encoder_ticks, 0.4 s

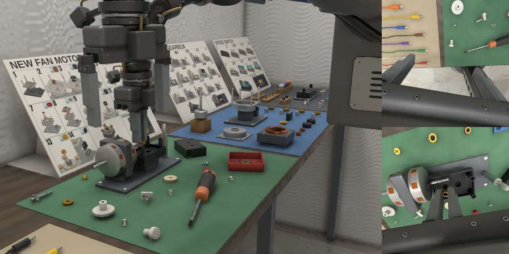R joints 102 -12 -117 67 -67 22 -8, 556 39 90, -1 0 -100, -3 -100 0, 10. L joints 126 47 -111 136 -76 21 160, 390 292 221, 0 -1 -100, -30 -95 1, 110. Torso joints 748. Base. Camera 57 739 345, 45 -85 -26, -89 -46 -1
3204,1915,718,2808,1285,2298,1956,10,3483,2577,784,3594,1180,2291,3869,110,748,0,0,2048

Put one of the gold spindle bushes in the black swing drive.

3179,1913,708,2801,1300,2276,1954,0,3483,2577,784,3594,1180,2291,3868,110,748,0,0,2048
